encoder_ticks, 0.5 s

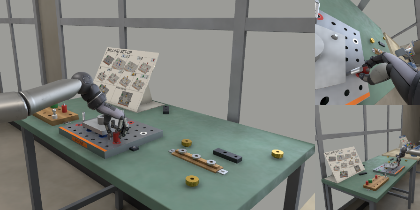R joints 142 124 44 106 35 74 -126, 344 -548 54, 0 0 -100, 50 -86 0, 15, tips 13 26 104, 20 53 105, 5 54 105, -9 36 47. Torso joints 756. Base. Camera -369 -1129 421, 83 49 -28, 51 -86 0
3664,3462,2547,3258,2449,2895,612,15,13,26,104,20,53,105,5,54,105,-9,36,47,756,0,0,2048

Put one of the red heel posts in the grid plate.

3663,3465,2537,3252,2443,2883,615,16,12,24,104,20,54,105,5,55,105,-9,36,47,756,0,0,2048
